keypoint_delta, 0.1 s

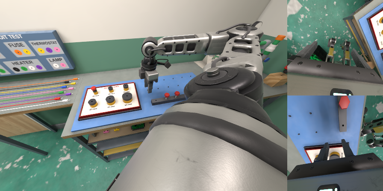R 24 344 392, 0 100 0, 33 0 -94, 41. L -338 158 2, 0 100 0, 60 0 80, 110. Base. Head -53 46. Camera 1215, 0 72 70, 100 0 0

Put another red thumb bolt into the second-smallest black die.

R549502494494500497509500503 L500500500 B500500500 E500500
